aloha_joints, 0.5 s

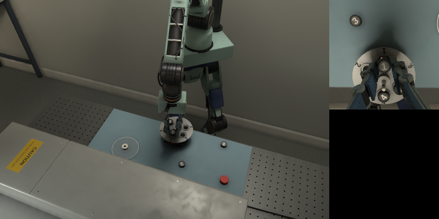R joints 40 35 11 94 -7 51 -4, 479 -279 100, 1 0 -100, -38 -93 -1, 24. Torso joints 383. Camera 1124 -484 941, -66 18 -73, 29 96 -2
[0.696, 0.613, 0.187, 1.641, -0.129, 0.896, -0.073, 0.18, 0.383]

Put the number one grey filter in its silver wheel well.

[0.690, 0.633, 0.180, 1.650, -0.133, 0.867, -0.065, 0.10, 0.383]
